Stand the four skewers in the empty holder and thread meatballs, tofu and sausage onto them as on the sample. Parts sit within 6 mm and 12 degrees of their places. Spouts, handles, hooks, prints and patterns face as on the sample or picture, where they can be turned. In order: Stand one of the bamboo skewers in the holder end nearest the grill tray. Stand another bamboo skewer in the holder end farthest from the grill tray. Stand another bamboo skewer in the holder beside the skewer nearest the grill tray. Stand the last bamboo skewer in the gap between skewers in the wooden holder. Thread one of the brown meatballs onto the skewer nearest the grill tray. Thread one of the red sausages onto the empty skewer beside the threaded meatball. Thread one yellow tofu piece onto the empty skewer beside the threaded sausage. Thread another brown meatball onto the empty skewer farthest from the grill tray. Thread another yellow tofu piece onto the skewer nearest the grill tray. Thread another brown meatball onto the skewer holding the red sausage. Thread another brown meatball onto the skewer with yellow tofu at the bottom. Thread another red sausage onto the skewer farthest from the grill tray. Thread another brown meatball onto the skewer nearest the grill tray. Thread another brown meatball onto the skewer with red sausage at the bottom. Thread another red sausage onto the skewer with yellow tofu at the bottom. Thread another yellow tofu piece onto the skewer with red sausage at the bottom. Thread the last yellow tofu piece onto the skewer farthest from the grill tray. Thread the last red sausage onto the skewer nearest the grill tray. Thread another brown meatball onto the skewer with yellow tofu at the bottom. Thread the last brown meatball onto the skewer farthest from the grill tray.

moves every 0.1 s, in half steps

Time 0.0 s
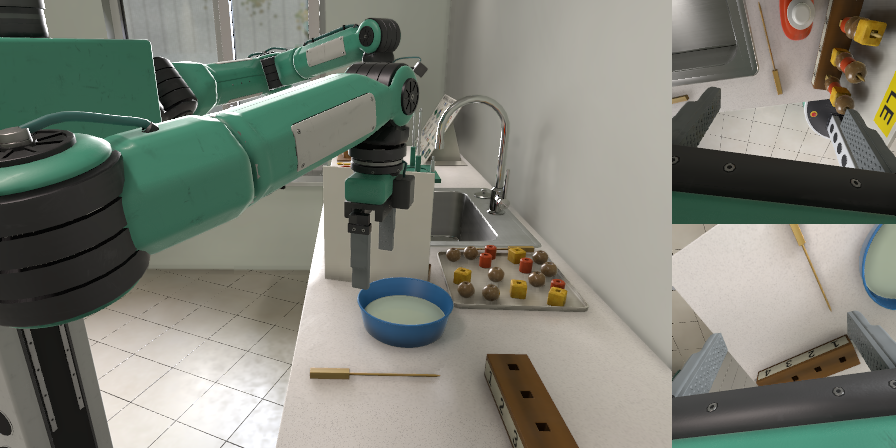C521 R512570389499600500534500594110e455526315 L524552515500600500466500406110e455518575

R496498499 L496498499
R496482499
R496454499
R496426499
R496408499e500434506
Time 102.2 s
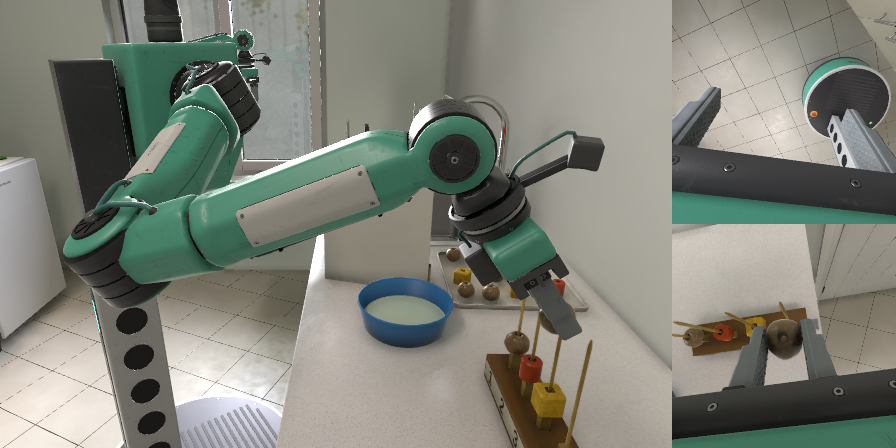C521 R558567351557582499498501400030e441555369 L422552675500600500555500417110e333519656

hold
hold
R498498501
hold
hold
hold
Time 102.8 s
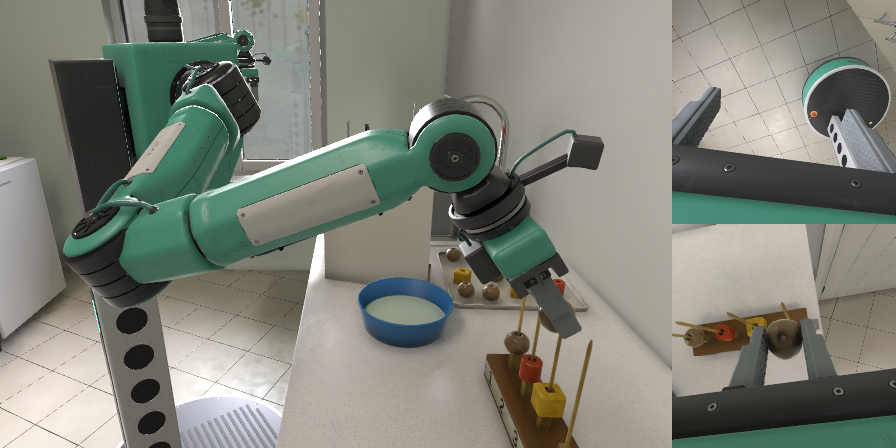C521 R558566351557582499498501400030e441555369 L422552675500600500555500417110e333519656

R517500498500502500500
R535500499
R546500500
R542500499500502500500
R525506498e523500500
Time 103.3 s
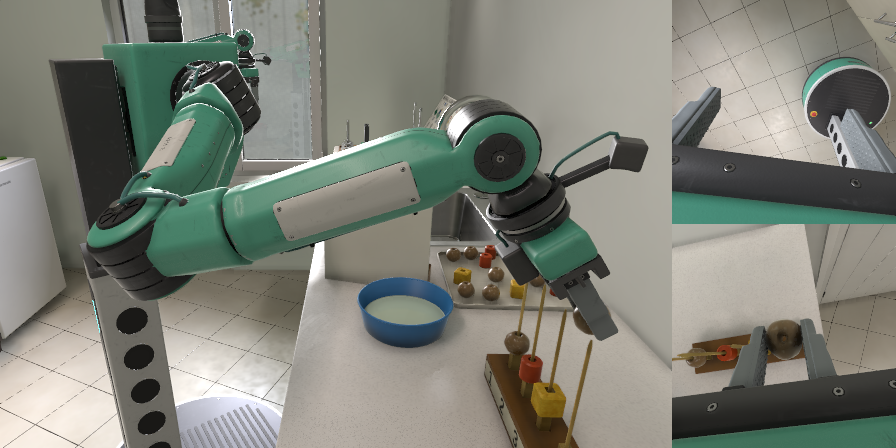C521 R567567351557582498496501400030e448552368 L422552675500600500555500417110e333519656

R506514500e505510503
R496518499
R496520499
R498522499
R498522499
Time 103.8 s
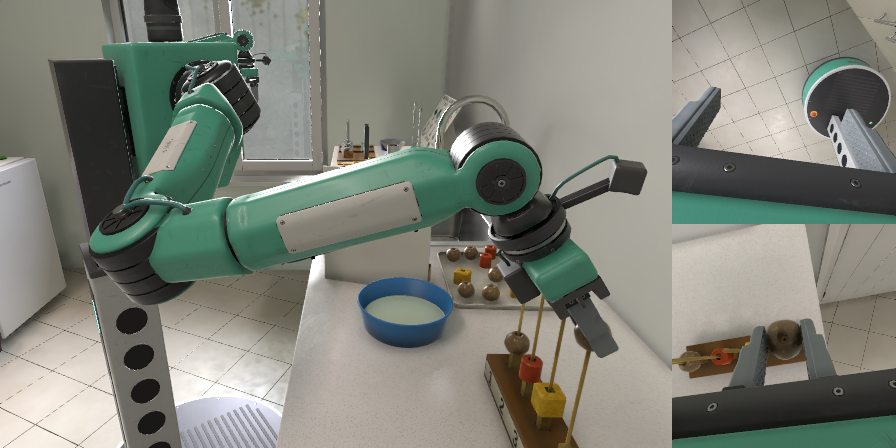C521 R568573351557582498496501400030e448554368 L422552675500600500555500417110e333519656

R496514499
hold
hold
R498500499
R498500499500500500510
hold
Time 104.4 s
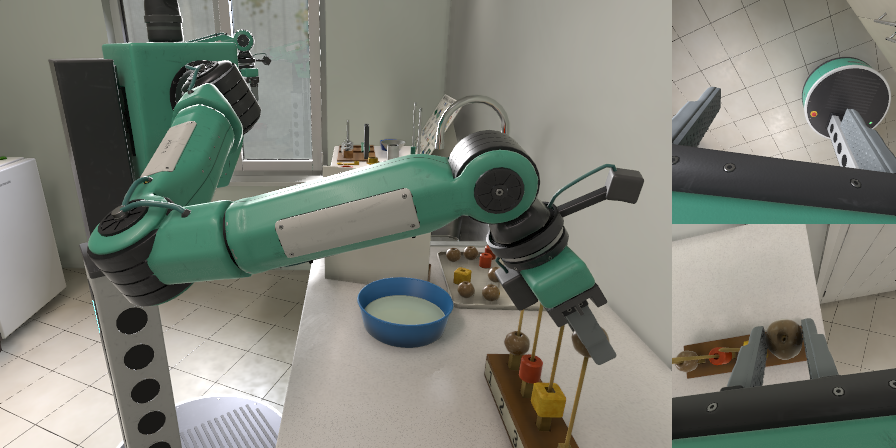C521 R568574351557582498496500400040e448554368 L422552675500600500555500417110e333519656

hold
hold
R498496499
R500482500
R501468498e511496499
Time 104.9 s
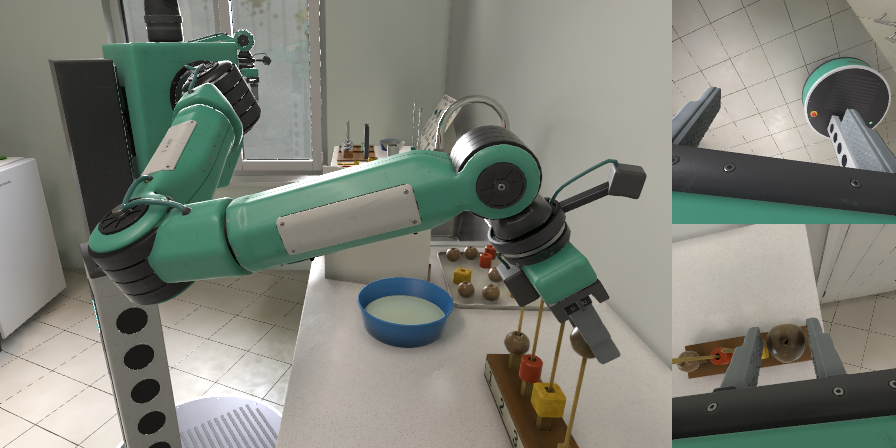C521 R568572351557582498496500400040e448554368 L422552675500600500555500417110e333519656

R501460498
R500464500
R500476500
hold
hold
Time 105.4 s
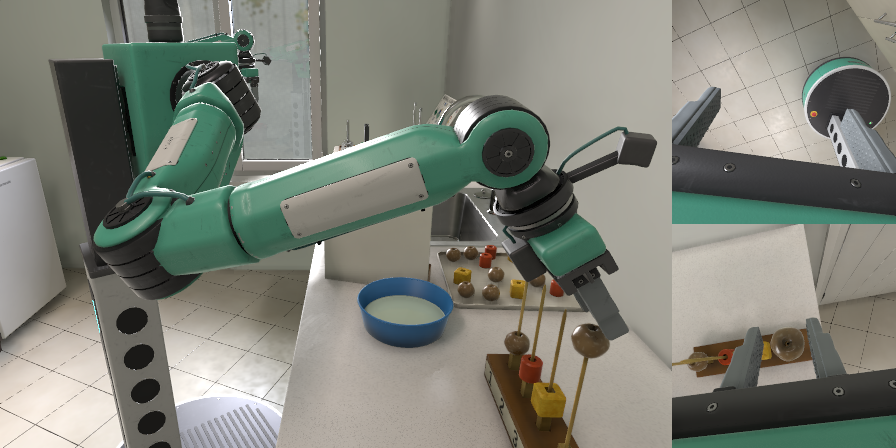C521 R568566351557582498496500400040e450552368 L422552675500600500555500417110e333519656

R498498499500500500473
hold
hold
hold
R496502499
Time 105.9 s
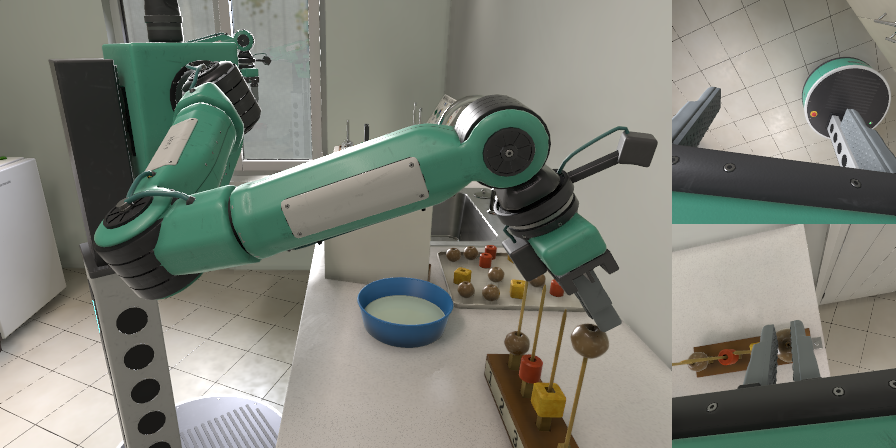C521 R568566351557582498496500400013e450552368 L422552675500600500555500417110e333519656

R496526499
R496550499e488518505
R497566497e488524507
R497572497e485526509
R497576497e487526509
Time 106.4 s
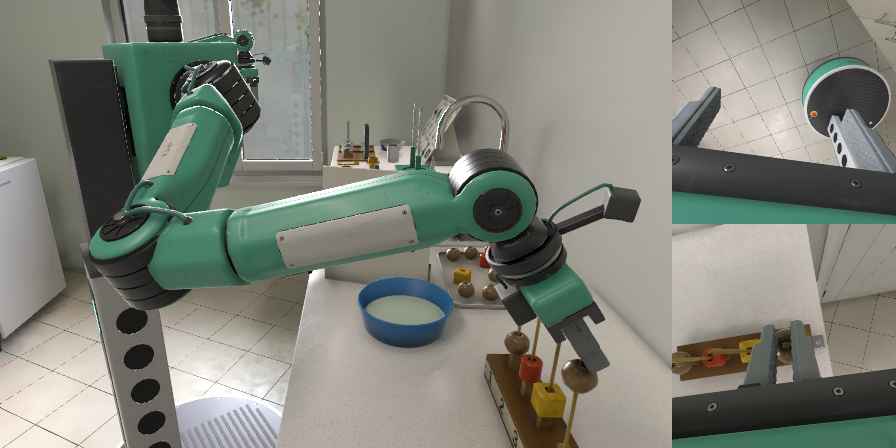C521 R568580351557582498496500400013e447556369 L422552675500600500555500417110e333519656

R498576499e489526510
R496578499
R497574497
R497562497
R499546498e498516506
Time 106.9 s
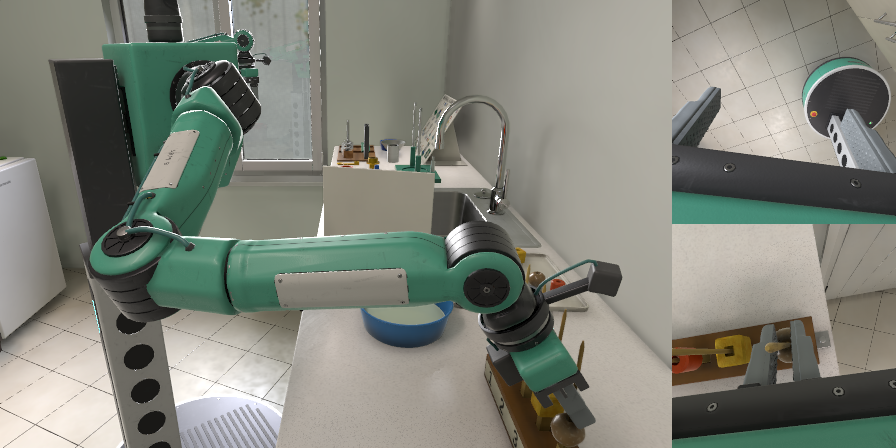C521 R568597351557582498496500400013e445561371 L422552675500600500555500417110e333519656

R498526499e500514506
R498508499
hold
hold
hold
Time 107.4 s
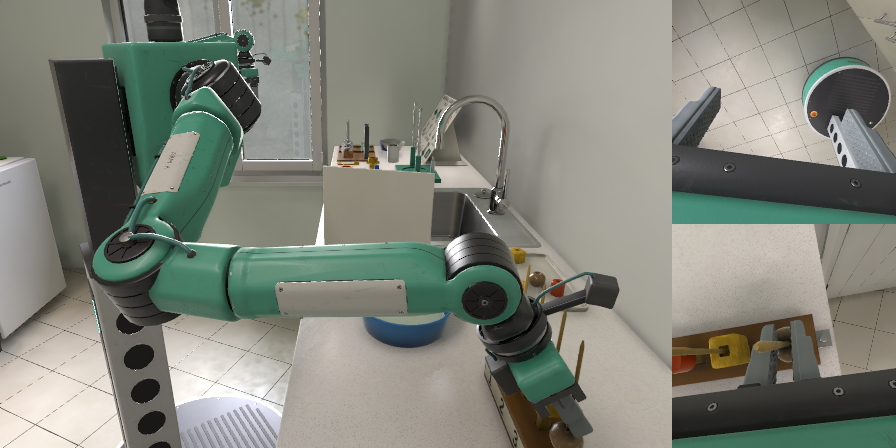C521 R568599351557582498496500400013e445563372 L422552675500600500555500417110e333519656

R473478499
R448456507500500500527
R444444539500504500500e446494502
R457446578500510500500e456498503
R474456605500514500500e474502504
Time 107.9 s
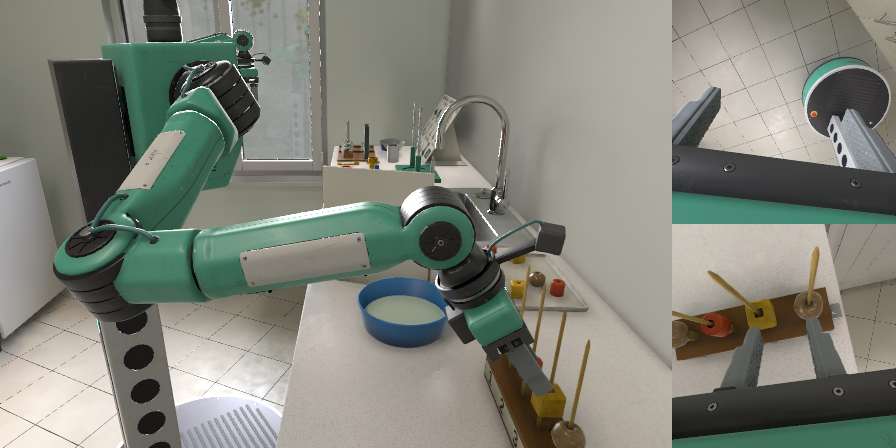C521 R558590359557582496492500400040e435561372 L422552675500600500555500417110e333519656

R490466617500516500500e496500501
R497472621500516500500e513498497
R499474622502518501500e530498496
R506474619502520501500e555498494
R518476619500524500500e584486489
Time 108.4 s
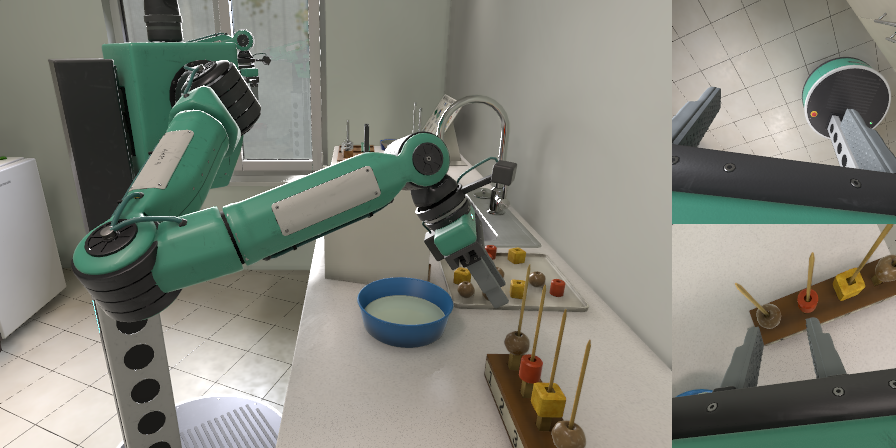C521 R557581394555582485474500403040e440561371 L422552675500600500555500417110e333519656

R534482614500530500500e617474489
R548484610502534501500e644462496
R560488601502538501500e660444505
R571492593500542500500e673420519
R575494586500542500500e674398538
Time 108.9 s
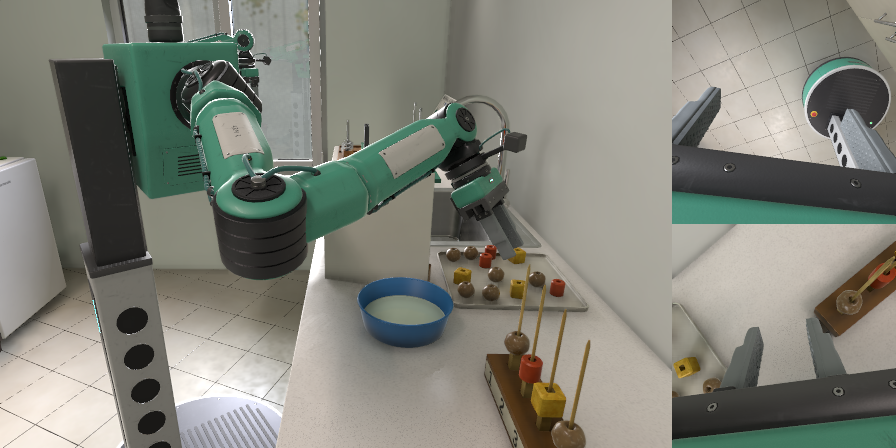C521 R573578421547582466443499418040e479548371 L422552675500600500555500417110e333519656

R575492584502542499500
R574494581501542498500
R571496583501542498500e646376596
R566506594502538501500e631416615
R559522605502532501500e618448626
